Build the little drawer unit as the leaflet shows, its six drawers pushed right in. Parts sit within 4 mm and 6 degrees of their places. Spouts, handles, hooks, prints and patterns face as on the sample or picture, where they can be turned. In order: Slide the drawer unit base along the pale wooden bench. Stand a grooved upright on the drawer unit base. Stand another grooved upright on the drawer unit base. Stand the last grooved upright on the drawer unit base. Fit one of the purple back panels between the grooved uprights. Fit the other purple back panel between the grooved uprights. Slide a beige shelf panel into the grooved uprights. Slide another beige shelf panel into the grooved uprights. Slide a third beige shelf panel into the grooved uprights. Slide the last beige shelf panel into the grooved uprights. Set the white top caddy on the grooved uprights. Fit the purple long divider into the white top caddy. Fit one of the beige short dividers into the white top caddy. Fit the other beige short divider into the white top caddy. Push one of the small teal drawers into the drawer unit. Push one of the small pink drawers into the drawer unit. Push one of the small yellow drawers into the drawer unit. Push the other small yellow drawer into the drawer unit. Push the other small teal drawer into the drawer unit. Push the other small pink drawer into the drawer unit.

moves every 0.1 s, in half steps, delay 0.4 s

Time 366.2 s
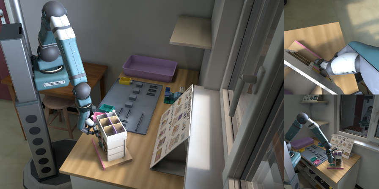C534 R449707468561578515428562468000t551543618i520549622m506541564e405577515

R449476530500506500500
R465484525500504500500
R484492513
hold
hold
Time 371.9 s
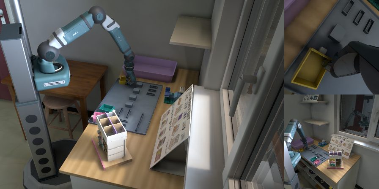C534 R478731623445580524574560469000t534552618i520549622m506541564e438600592

hold
R500484500
R500466494500502500500
R493448462500512500500
R483440423499526503500
R476442391498540505500
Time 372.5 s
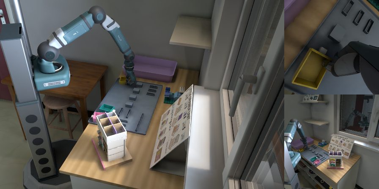C534 R478730623445580524574560469000t533553619i520551622m506541564e438599592

R472448375498548505500
R470450370498552505500
R469450368498554505500
R467452369498556505500
R467452369498556505500
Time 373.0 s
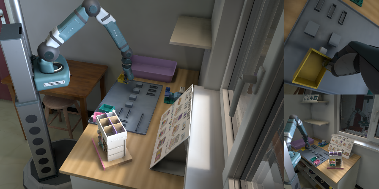C534 R474717605450579535564561453000t533553619i520551623m506541564e433587582

R467452369499558507500
R465450369499562507500
R466450371498564505500
R467450373500564504500
R468452375500564506500
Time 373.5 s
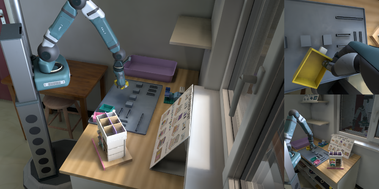C534 R466704571470579554531562428000t533553619i520551623m506541564e421573561

R468452375500564506500
R468450377500564506500
R470450376500562504500
R471452378500560504500
R470454376500560506500
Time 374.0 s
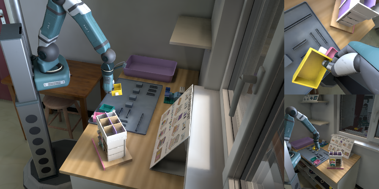C534 R458690537501578562483561423000t533553619i520551623m506541564e406565547

R472464375500558506500
R472476371500558506500
R472488369500556506500
R472496371500552506500
R474498379500546506500
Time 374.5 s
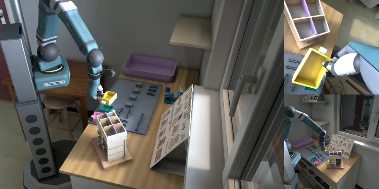C534 R450678502531579553441560445000t533553619i520551623m506541564e396563539

R478500394500540504500
R486510424499530503500
R493528451499518503500
R497564471501510502500
R499600481500508500500
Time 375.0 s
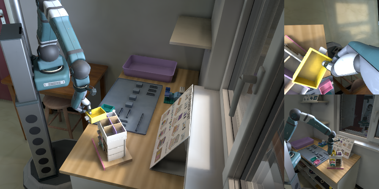C534 R443675468547581536420556479000t533553619i520551623m506541564e397569524

R498624484498508501500
R495632483498506501500
R495632483500506500500
R498622484498506501500
R501596493
